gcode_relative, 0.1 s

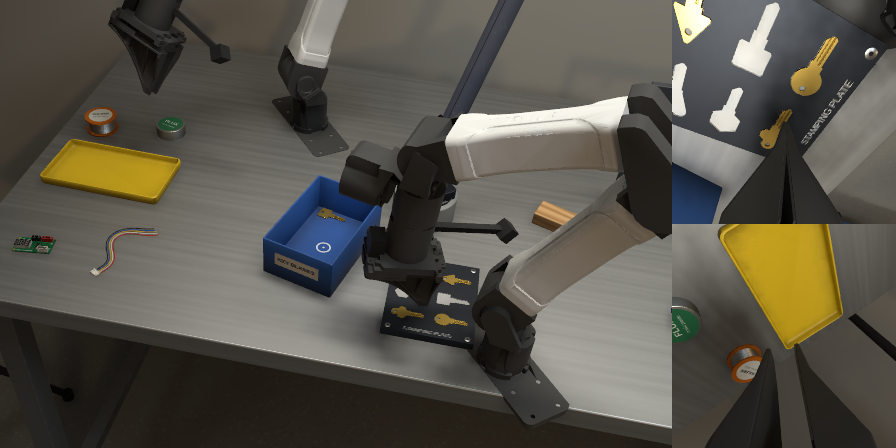R 339 -299 142, 48 -1 -88, 70 61 37, 16. L 125 197 44, 8 -3 -100, 39 92 1, 0. Camera 589 763 796, -37 -66 -66, -89 45 5

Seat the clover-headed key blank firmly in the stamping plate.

T1 G91 G1 X0.0 Y0.0 Z0.0 A0.0 B0.0 C0.0 S22.6
T2 G91 G1 X0.3 Y0.1 Z0.7
